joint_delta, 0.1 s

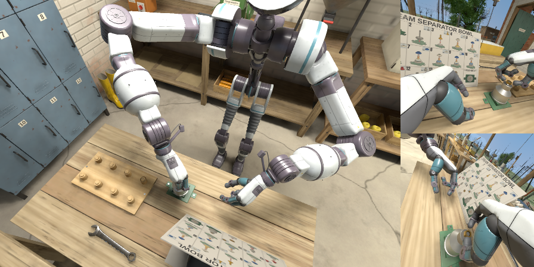R joints 133 43 -129 105 95 -26 5, 725 -117 115, -1 -1 -100, 61 79 -1, 15, tips 24 33 133, 26 83 135, 9 54 93. L joints 54 49 -41 117 52 -47 65, 679 81 94, -1 -70 -71, -100 1 0, 19, tips 21 -30 153, 22 -85 155, 9 -54 93. Torso joints 473. Base. Camera 1013 90 899, -56 -23 -79, -40 92 2

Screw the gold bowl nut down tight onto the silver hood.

R423528604467606431276499t500500500i500500500m499500500 L499500500499501501499500t500500500i500500500m500500500 B500500500
